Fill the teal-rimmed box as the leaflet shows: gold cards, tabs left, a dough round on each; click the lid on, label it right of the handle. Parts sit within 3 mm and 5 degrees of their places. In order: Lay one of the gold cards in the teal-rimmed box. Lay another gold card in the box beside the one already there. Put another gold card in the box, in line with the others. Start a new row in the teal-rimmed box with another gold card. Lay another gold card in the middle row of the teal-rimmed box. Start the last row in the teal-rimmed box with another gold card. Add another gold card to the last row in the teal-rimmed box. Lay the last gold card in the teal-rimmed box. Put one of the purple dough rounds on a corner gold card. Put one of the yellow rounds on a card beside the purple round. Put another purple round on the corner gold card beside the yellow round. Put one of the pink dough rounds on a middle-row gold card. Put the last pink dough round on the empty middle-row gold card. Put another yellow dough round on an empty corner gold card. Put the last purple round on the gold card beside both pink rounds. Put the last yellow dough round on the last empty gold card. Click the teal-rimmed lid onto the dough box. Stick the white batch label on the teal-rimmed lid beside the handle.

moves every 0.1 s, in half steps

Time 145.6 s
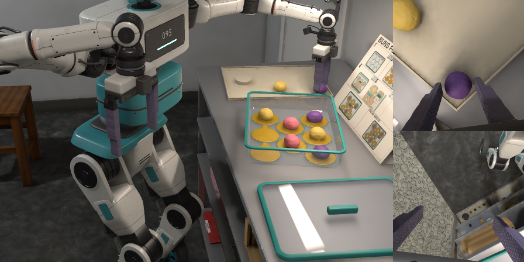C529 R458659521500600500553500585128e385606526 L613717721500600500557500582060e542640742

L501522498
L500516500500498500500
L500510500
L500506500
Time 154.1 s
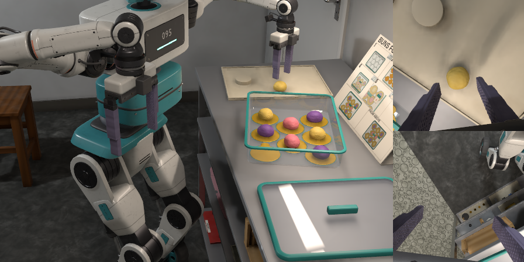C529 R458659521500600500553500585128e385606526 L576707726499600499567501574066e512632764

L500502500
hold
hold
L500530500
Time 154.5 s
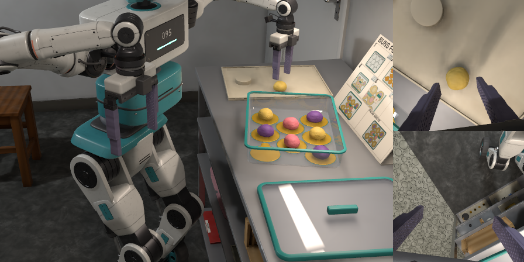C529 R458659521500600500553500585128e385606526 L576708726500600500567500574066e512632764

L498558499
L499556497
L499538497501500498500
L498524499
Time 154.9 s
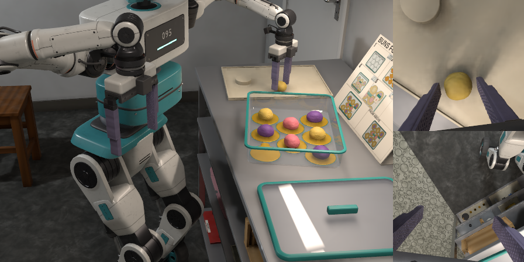C529 R458659521500600500553500585128e385606526 L575719725500600500567500574066e514632763

L500514500
L500510500
L500506500
hold
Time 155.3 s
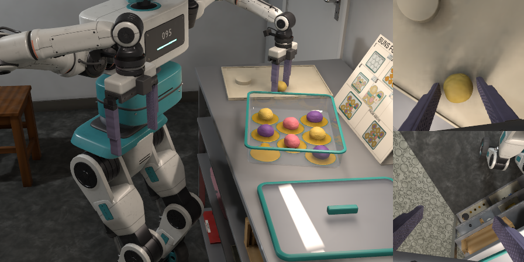C529 R458659521500600500553500585128e385606526 L575721725500600500567500574066e514632763

hold
L500500500500500500474
hold
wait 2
L500500500500500500495
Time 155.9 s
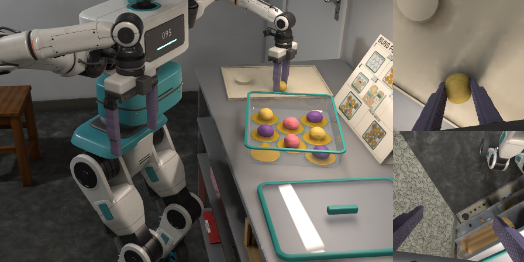C529 R458659521500600500553500585128e385606526 L575721725500600500567500574041e514632763

hold
hold
hold
L500478500
L498450499
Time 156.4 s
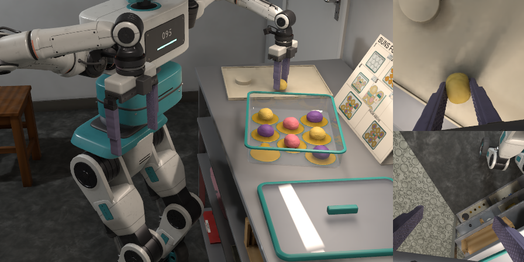C529 R458659521500600500553500585128e385606526 L576719725500600500567500574039e513632763

L497420492
L496402479e497504501
L488412444e516508493
L480438410e538510485
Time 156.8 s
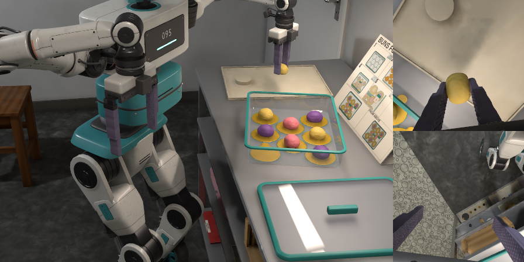C529 R458659521500600500553500585128e385606526 L573699717501600500567499574039e513632764

L475466391
L472484381
L471496379
L473500377
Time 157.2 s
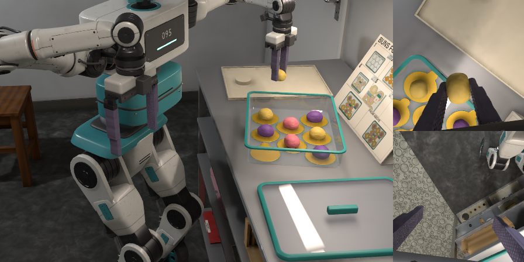C529 R458659521500600500553500585128e385606526 L567696691501600501567499574039e527634756

L473500379
L471500379
L471500379e579504415
L473500379
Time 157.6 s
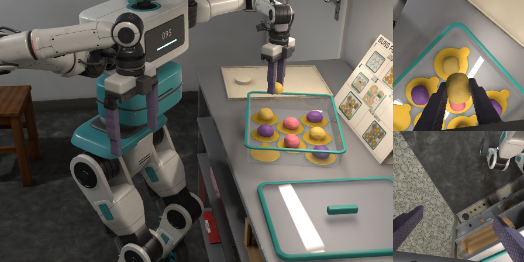C529 R458659521500600500553500585128e385606526 L561696664501600501567499574039e545636739

L473498379
L471500379
L473500379
L473502379
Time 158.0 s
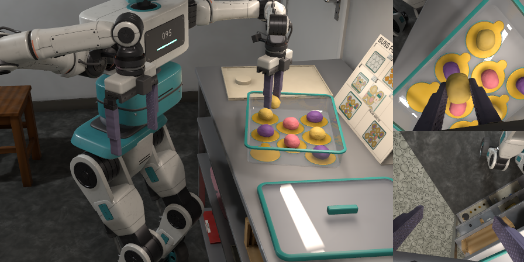C529 R458659521500600500553500585128e385606526 L555696637500600501567499574039e557637714

L474506382e524500387
L474510386e513498391
L478516403
L483522424
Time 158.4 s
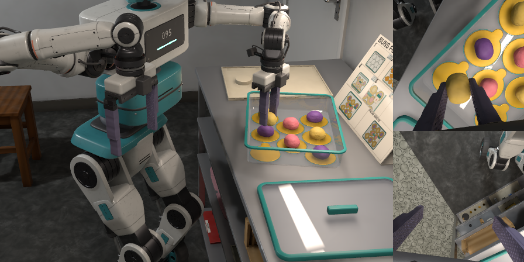C529 R458659521500600500553500585128e385606526 L549699614500600501567499574039e561638690

L491526453
L495526474
L500516489
hold
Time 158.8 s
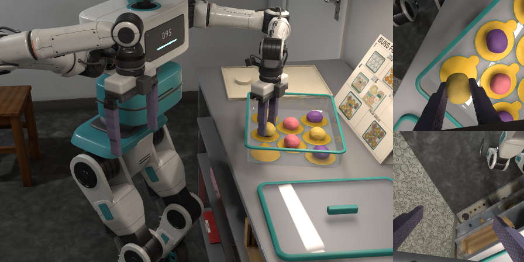C529 R458659521500600500553500585128e385606526 L548703609500600500567499574039e560640683

hold
hold
L500520500
L500542500499500502500
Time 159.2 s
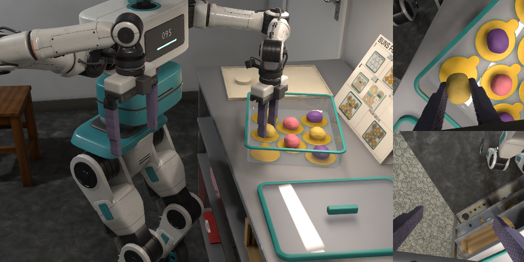C529 R458659521500600500553500585128e385606526 L548706609500600500567500574039e560641683

L500556500
L500560500
L501550498
L500536500
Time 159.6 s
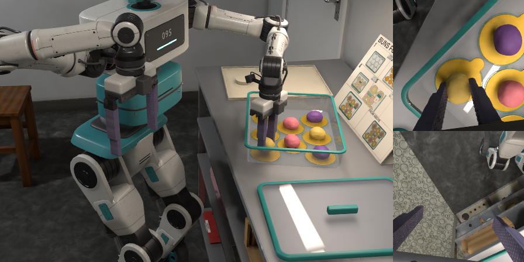C529 R458659521500600500553500585128e385606526 L548717609500600500567500574039e559648683

L500522500
L502514501
L500508500e501496503
L500506500
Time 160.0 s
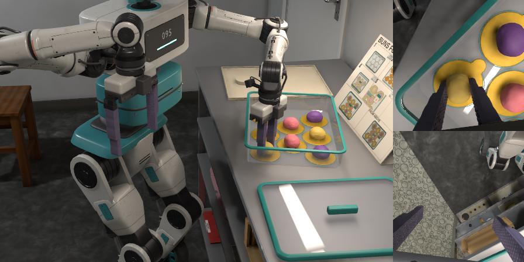C529 R458659521500600500553500585128e385606526 L548721609500600500567500574039e559649684

hold
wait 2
L500500500500500500527
hold
hold
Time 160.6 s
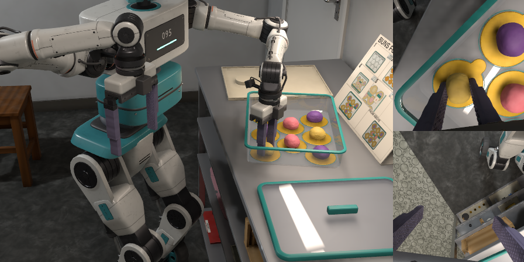C529 R458659521500600500553500585128e385606526 L548721609500600500567500574049e559649683

hold
hold
hold
L500488500
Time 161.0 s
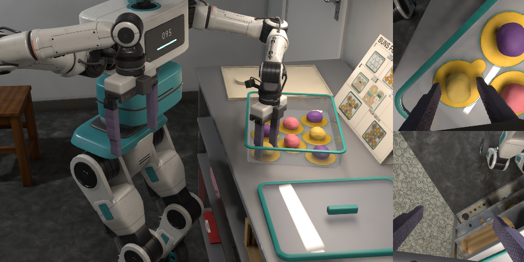C529 R458659521500600500553500585128e385606526 L548721609500600500567500574066e559649683

L500468500
L500440500
L500414500
L500396500
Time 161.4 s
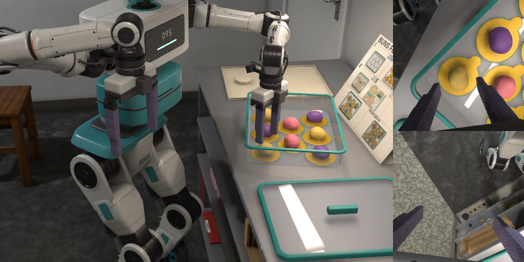C529 R458659521500600500553500585128e385606526 L548708609500600500567500574066e560643684

L500388500
Re500500500 L500384504e501440496
L504386512e499434502
L511404537e498430532
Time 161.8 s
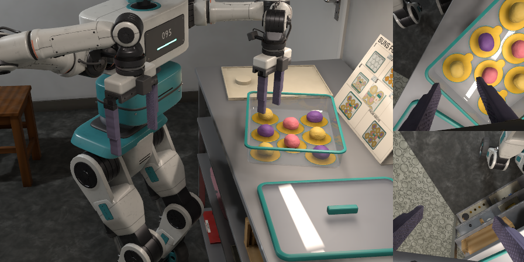C529 R458659521500600500553500585128e385606526 L549680611500600499567500574066e560631684

L521436571e499456566
L527468590e499486590
L525494588
L522508569
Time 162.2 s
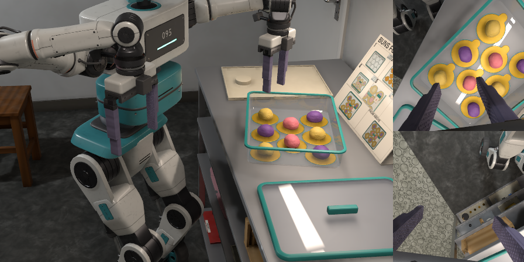C529 R458659521500600500553500585128e385606526 L554675629500600499567501574066e560625701

L515518549
L508516529
L504508512
hold
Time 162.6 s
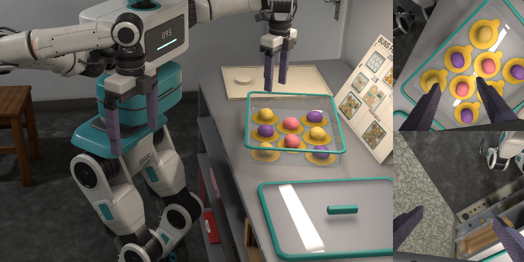C529 R458659521500600500553500585128e385606526 L556677635500600500567501574066e559627708

hold
hold
B500500502
B500500509
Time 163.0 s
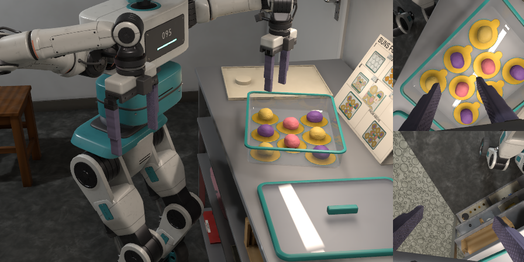C529 R459659521500600500553500585128e385606526 L556677635500600500566500575066e559627708

B500500519
B500500529
R502500501 B500500538
R502500501 L499500502 B500500546
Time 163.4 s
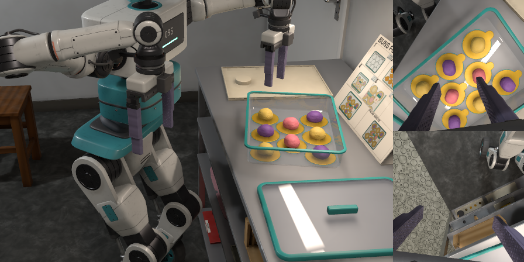C529 R471659524500600500544500590128e395606522 L557677647500600500559500581066e553627718

B500500553
B500500560
R502500501 B500500567
L499500502 B500500572
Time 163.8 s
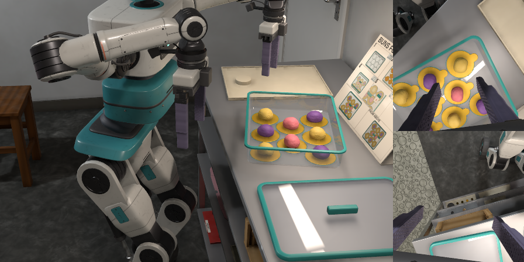C529 R495659532500600500526500597128e419606516 L555677669500600500542500591066e539627737

B500500575
B500500578
L500500500 B500500579
B500500579
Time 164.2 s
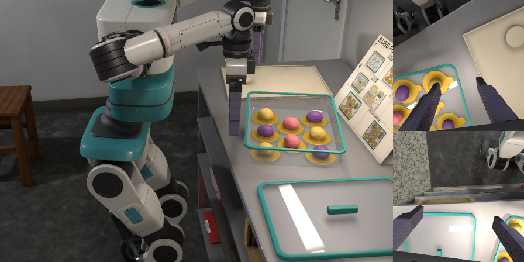C529 R521659548500600500502500600128e451605515 L546677696500600500519500598066e514627758

B500500578
B500500576
B500500572
B500500567
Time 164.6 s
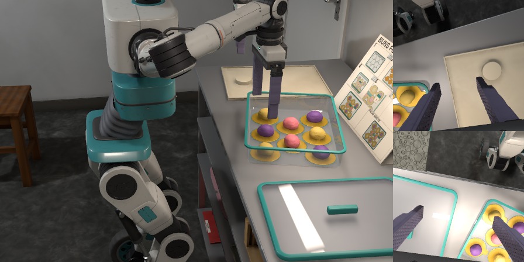C529 R541659569500600500479500598128e481605521 L532677719500600500497500600066e487627772

B500500561
B500500554
B500500546
B500500538
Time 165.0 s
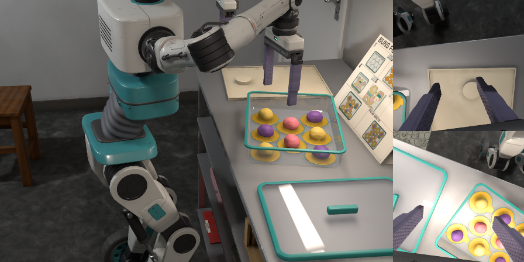C529 R552659586500600500464500593128e502605529 L520677732500600500481500598066e465627778

R499500497 L503500499 B500500529
B500500520
L501500498 B500500510
L501500498
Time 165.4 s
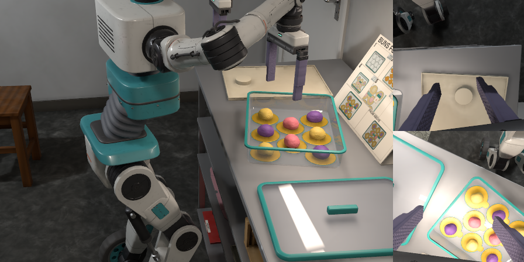C529 R555659591500600500459500591128e510606533 L516677736500600500476500597066e457627779

hold
hold
hold
R501502496500502500460
R512510481500518500460
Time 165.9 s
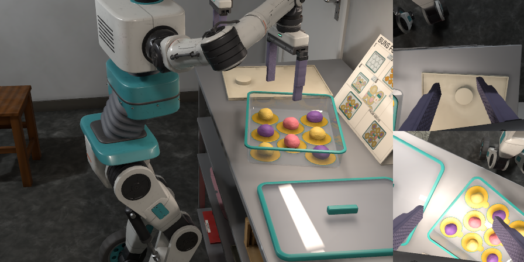C529 R555659591500600500460500592128e510606533 L516677736500600500476500597066e457627779

R524520462500538500460
R532530446500560500500e494538483
R538534438500578500500e486522486
R537532439498586499460e485510490
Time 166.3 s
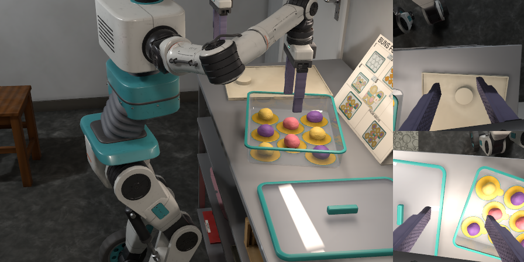C529 R562665580500600501502499600090e508613530 L516677736500600500476500597066e457627779

R534530442498588499460e488512491
R531528448498588499474e490504494
R529526449498586499500
R528526451498586499500
